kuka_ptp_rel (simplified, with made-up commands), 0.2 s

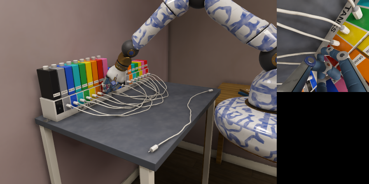R joints -9 45 8 87 -42 17 47, 715 137 58, 57 3 -82, 82 4 57, 14, tips 0 27 100, 8 -2 146, -9 -2 146. Torso joints 530. Base. Camera 36 803 352, 57 -76 -31, -81 -59 -4

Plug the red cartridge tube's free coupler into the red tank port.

PTP_REL {A1 -1.13, A2 -1.43, A3 -1.67, A4 2.85, A5 -0.46, A6 -1.71, A7 1.49}
GRIP(12.6)
SET_thumb({thumb_x 0.0, thumb_y 1.1, thumb_z 1.9})
SET_index({index_x 3.4, index_y 9.1, index_z 1.7})
SET_middle({middle_x -2.2, middle_y 8.9, middle_z 1.2})
SET_base({forward 0.4, left 0.0, turn_left -0.01})
